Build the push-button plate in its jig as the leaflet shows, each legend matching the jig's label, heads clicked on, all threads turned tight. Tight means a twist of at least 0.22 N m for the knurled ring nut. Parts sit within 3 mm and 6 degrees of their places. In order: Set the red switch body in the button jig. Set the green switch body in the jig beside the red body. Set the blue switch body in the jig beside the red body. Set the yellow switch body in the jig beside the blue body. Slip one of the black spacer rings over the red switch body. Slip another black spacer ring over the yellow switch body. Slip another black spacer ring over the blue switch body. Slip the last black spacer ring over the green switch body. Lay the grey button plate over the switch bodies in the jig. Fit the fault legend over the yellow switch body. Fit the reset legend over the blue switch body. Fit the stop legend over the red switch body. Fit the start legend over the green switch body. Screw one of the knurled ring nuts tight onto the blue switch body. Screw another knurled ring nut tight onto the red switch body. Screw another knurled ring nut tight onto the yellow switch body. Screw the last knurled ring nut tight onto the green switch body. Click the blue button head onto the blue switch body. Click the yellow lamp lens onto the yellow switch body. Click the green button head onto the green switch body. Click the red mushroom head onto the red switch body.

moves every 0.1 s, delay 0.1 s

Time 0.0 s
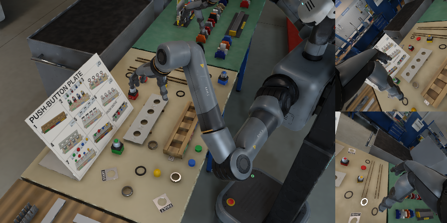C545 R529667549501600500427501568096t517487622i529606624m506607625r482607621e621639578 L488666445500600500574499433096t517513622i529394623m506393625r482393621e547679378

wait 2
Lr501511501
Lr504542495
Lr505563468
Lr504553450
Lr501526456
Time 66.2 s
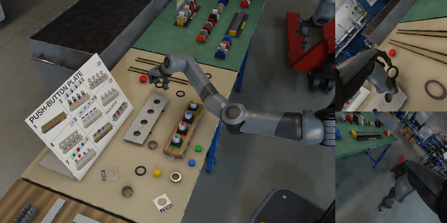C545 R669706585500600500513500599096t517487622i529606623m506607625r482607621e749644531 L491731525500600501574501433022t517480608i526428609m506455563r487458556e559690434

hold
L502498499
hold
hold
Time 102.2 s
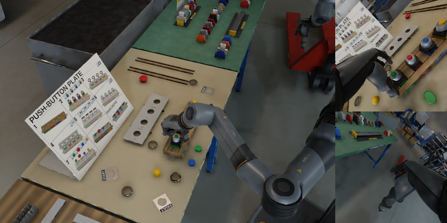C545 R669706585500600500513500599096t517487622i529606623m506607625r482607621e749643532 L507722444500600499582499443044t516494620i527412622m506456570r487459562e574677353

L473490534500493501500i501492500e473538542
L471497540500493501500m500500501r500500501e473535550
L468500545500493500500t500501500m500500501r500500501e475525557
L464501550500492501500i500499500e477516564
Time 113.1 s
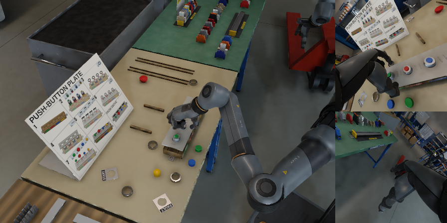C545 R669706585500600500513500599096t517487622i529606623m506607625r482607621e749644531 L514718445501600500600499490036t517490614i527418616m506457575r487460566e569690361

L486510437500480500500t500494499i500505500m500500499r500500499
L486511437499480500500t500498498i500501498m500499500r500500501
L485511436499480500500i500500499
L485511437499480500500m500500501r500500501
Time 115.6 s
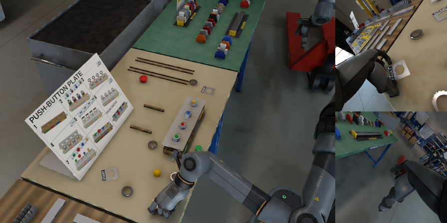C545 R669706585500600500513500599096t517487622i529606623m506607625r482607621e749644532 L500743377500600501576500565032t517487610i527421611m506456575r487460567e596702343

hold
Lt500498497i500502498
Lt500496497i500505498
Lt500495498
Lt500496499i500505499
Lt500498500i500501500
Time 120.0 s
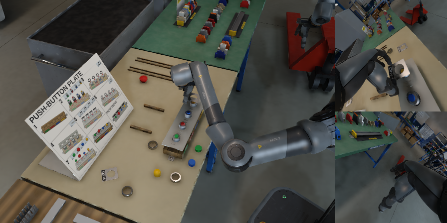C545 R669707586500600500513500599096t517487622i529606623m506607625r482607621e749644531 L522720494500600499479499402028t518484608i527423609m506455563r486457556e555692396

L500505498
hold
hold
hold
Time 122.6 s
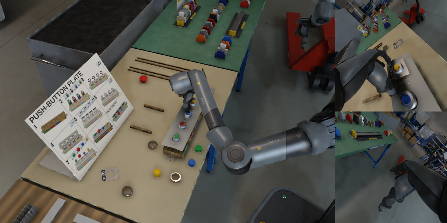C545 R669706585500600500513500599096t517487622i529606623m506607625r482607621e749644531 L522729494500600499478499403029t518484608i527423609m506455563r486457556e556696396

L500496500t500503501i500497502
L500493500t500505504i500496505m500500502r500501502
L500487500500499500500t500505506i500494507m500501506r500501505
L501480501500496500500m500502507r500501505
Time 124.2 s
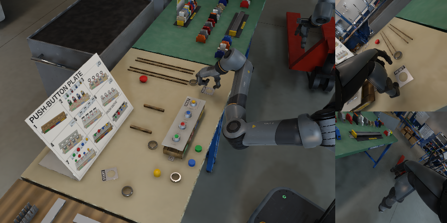C545 R669706586500600500513500599096t517487622i529606623m506607625r482607621e749644531 L547733528501600499592499462039t517491616i527416617m506457574r487459567e565706430

L503508503500494500500
hold
L500502499500500500500
hold
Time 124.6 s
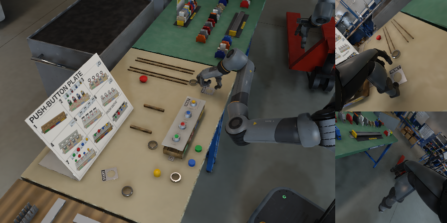C545 R669706585500600500513500599096t517487622i529606623m506607625r482607621e749644531 L549737531500600499597500474039t517491616i527416617m506457574r487459567e568707436

hold
hold
L499505499501499500500
L499511498
L500513499
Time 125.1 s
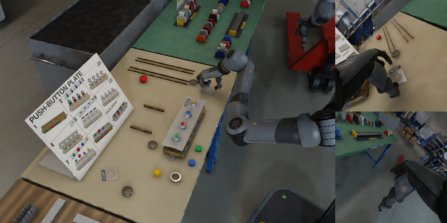C545 R669706585500600500513500599096t517487622i529606623m506607625r482607621e749644531 L549738531500600500597500475039t517491616i527416617m506457574r487459567e568708435

L500511500
L500508500
L500505500
L500504500
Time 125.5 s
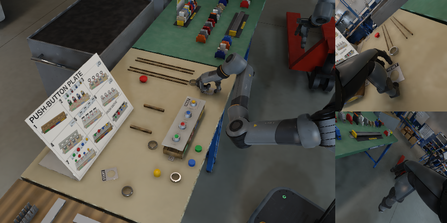C545 R669706585500600500513500599096t517487622i529606623m506607625r482607621e749644531 L549742530500600500597500475039t517491616i527416617m506457574r487459567e569709434

L500504500
hold
hold
L500506500t500495494i500505494
L500507500i500505493
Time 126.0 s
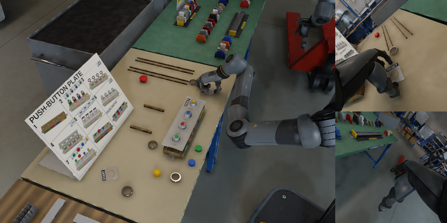C545 R669706585500600500513500599096t517487622i529606623m506607625r482607621e749644531 L549743530501600501597500475038t517491615i527416617m506457574r487459567e569710434

L499507500t500495494i500505493
Lt500500499i500504497
Lt500499501i500503501
L500502500t500496501i499506501m500500498r500500498
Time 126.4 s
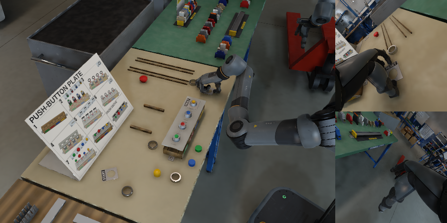C545 R669706585500600500513500599096t517487622i529606623m506607625r482607621e749644531 L549744530500600500597500475033t517487609i527420610m506457574r487459567e569710434

Lt500492500i499508499m500500497r500500497
hold
Lt501492499i500509498m500500497r500500497
Lm500500497r500500497
L500502499m500500497
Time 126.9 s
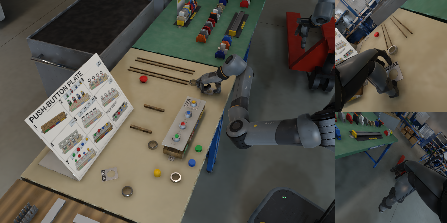C545 R669706585500600500513500599096t517487622i529606623m506607625r482607621e749644531 L549744531500600501597500475032t517487610i527420611m506456571r487459563e569710434

L500500499m500500497r500500497
L500497499
L500493500m500500497r500499497
L500488500
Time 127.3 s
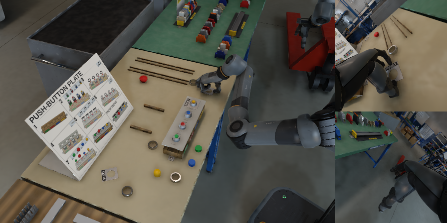C545 R669706586500600500513500599096t517487622i529606623m506607625r482607621e749644531 L549744530500600500597500475032t517487610i527420611m506456568r487459560e569710434

L500484500m500500497r500499498e496492502
L499479499e494490502
L497470493
L492461485m500499499r500499499
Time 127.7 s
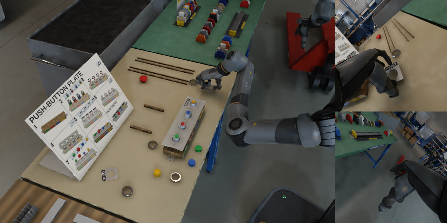C545 R669706585500600500513500599096t517487622i529606623m506607625r482607621e749644531 L549737530500600500597500475032t517487610i527420611m506456564r487458557e568707435

L485464471
L478472457
L474481450e486498457
L472486448e488497453
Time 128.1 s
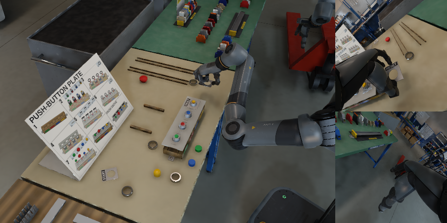C545 R669707586500600499513500599096t517487622i529606623m506607625r482607621e749644531 L543723519500600501597500475033t517487610i527420611m506455563r486457557e562705426

L472489447
L473489448
L473489448
L473492449499501499500
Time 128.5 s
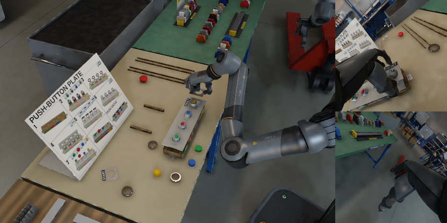C545 R669706585500600500513500599096t517487622i529606623m506607625r482607621e749644532 L531717496500600501597500475033t517487610i527420611m506455563r486457557e559704405

L477503456
L482513466e507499464
L490518481
L496516493
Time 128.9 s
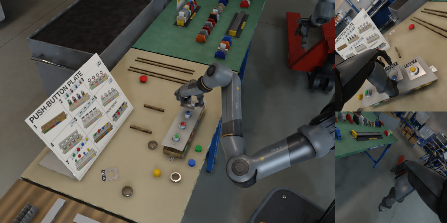C545 R669706585500600500513500599096t517487622i529606623m506607625r482607621e749644531 L522717478501600500596499474033t517487610i527420611m506455563r486457557e561703387

L499510500
L500505501
hold
hold
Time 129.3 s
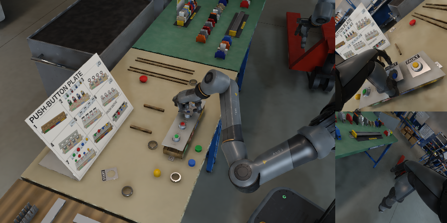C545 R669706586500600500513500599096t517487622i529606623m506607625r482607621e749644531 L521722475501600500596499474033t517487610i527420611m506455563r486457557e562704385

hold
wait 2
L500500499500499501500
L500501498
L500503498500499500500
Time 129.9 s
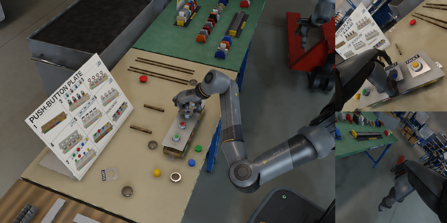C545 R669706585500600500513500599096t517487622i529606623m506607625r482607621e749644531 L521722475500600500597500474033t517487610i527420611m506455563r486457557e562705385

L500504499500499500500
L500504500
L500505500
L500505500
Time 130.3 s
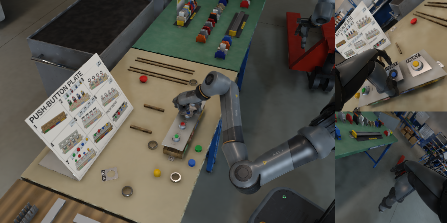C545 R669706585500600500513500599096t517487622i529606623m506607625r482607621e749644531 L521724475500600500597500475033t517487610i527420611m506455563r486457557e563705384

L500505500
L500505500
L500505500
L500505500
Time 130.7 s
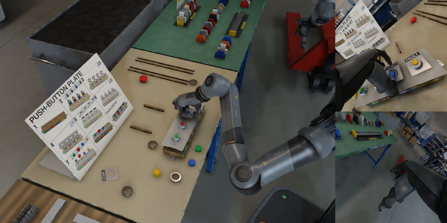C545 R669706585500600500513500599096t517487622i529606623m506607625r482607621e749644531 L520726475500600500597500475033t517487610i527420611m506455563r486457557e563706384

L500506500
L500506500
L500505500
L501503500
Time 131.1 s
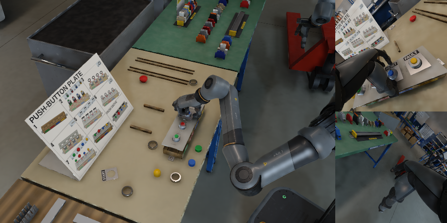C545 R669706585500600500513500599096t517487622i529606623m506607625r482607621e749644531 L520728475500600500597500475033t517487610i527420611m506455563r486457557e564707383

hold
L500502500t503492499
hold
hold
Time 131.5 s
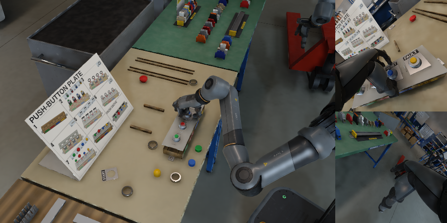C545 R669706585500600500513500599096t517487622i529606623m506607625r482607621e749644531 L521729475500600500597500475033t517487610i527420611m506455563r486457557e564707383

hold
hold
hold
hold
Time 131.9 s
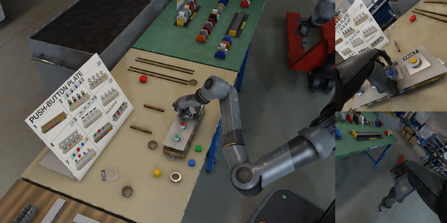C545 R669706585500600500513500599096t517487622i529606623m506607625r482607621e749644531 L521729475500600500597500475033t517487610i527420611m506455563r486457557e564707383

hold
hold
hold
hold
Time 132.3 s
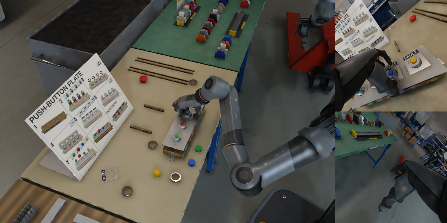C545 R669706585500600500513500599096t517487622i529606623m506607625r482607621e749644531 L521729475500600500597500475033t517487610i527420611m506455563r486457557e564707383

hold
hold
hold
hold
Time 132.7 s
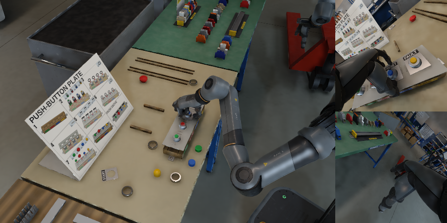C545 R669706585500600500513500599096t517487622i529606623m506607625r482607621e749644531 L521729475500600500597500475033t518487610i527420611m506455563r486457557e564707383

hold
hold
hold
hold
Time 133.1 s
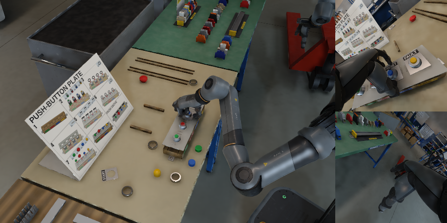C545 R669706585500600500513500599096t517487622i529606623m506607625r482607621e749644531 L521729475500600500597500475033t518487610i527420611m506455563r486457557e564707383

hold
hold
hold
hold
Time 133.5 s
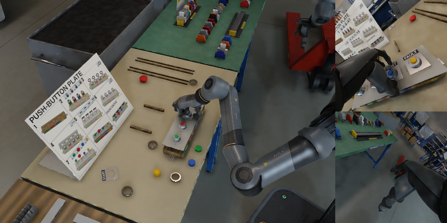C545 R669706585500600500513500599096t517487622i529606623m506607625r482607621e749644531 L521729475500600500597500475033t518487610i527420611m506455563r486457557e564707383

hold
hold
hold
hold
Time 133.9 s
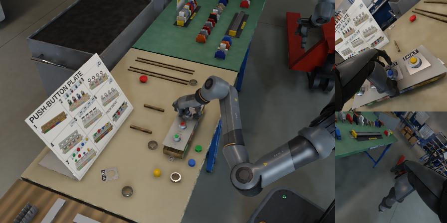C545 R669706585500600500513500599096t517487622i529606623m506607625r482607621e749644531 L521729475500600500597500475033t518487610i527420611m506455563r486457557e564707383

hold
hold
hold
hold
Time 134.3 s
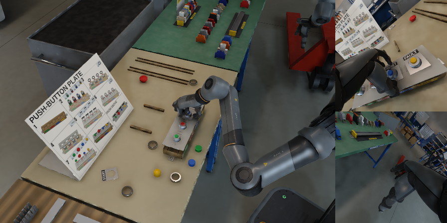C545 R669706585500600500513500599096t517487622i529606623m506607625r482607621e749644531 L521729475500600500597500475033t518487610i527420611m506455563r486457557e564707383

hold
hold
hold
hold
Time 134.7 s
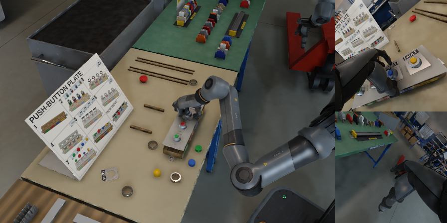C545 R669706585500600500513500599096t517487622i529606623m506607625r482607621e749644531 L521729475500600500597500475033t518487610i527420611m506455563r486457557e564707383

hold
hold
L500501500t501494500i499506499
L500500500t500498500i500502500
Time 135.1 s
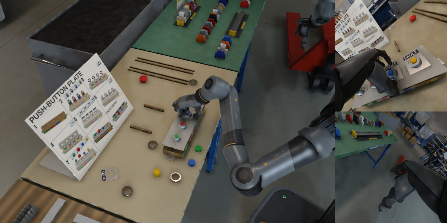C545 R669706585500600500513500599096t517487622i529606623m506607625r482607621e749644531 L521729475500600500597500475033t518487610i527420611m506455563r486457557e564707383

L500499500t500501501i500499501
L500498500t500502502i500498502
L500496499t500502503i500497504
L500492499t500503504i500497504
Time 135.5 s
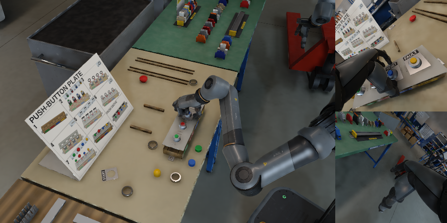C545 R669706585500600500513500599096t517487622i529606623m506607625r482607621e749644531 L521729475500600500597500475033t517487611i527420612m506455563r486457557e564707384

L500481500i500498503m500501505r500501504
L500473500t500502502m500500506r500502506
L501480500m500500506r500503507
L501492500m500500506r500501505
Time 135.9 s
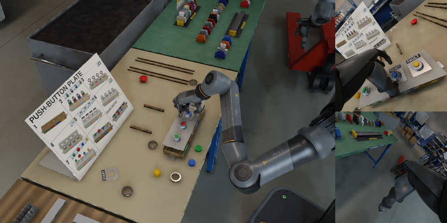C545 R669706585500600500513500599096t517487622i529606623m506607625r482607621e749644531 L520721475500600500597500475038t517491615i527416617m506456567r487458560e562705385

L500499500m500500505r500500504
Lm500500504
Lr500500502
hold
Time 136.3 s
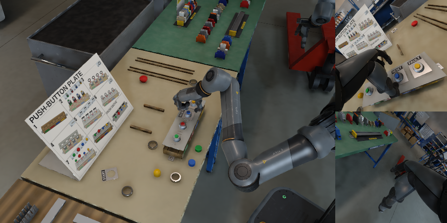C545 R669706585500600500513500599096t517487622i529606623m506607625r482607621e749644531 L521719475500600500597500475039t517491615i527416617m506456574r487460566e562704385

B503500499
B513500497
B526500493
B539500489
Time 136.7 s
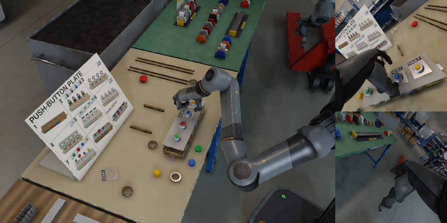C545 R669706586500600500513500599096t517487622i529606623m506607625r482607621e748644533 L520719475500600500597500475039t517491615i527416617m506456574r487460567e560704387

B550499486
B558499485
B561499485
B561499486
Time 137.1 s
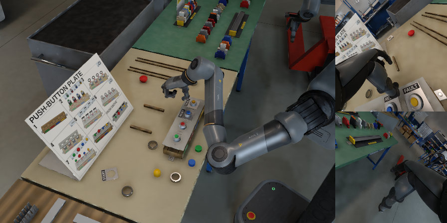C545 R660706598500600500516500599096t517487622i529606623m506607625r482607621e737644544 L508719493500600500596500472039t517491615i527416617m506456574r487460567e544704405

B558499485
B552499487
B544499490
B531500493
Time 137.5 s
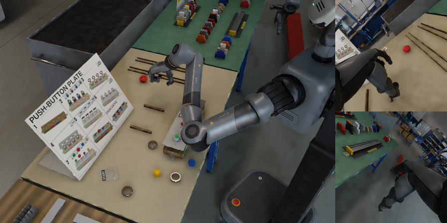C545 R649707617500600499521500598096t517487622i529606623m506607625r482607621e724644559 L492720518500600500595500468039t517491615i527416617m506456574r487460567e525704429

B517500497
hold
hold
hold
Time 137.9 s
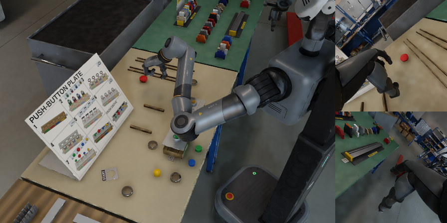C545 R644707626501600499522501597096t517487622i529606623m506607625r482607621e719644564 L485720530500600500594500466039t517491615i527416617m506456574r487460567e518704437

hold
hold
hold
hold
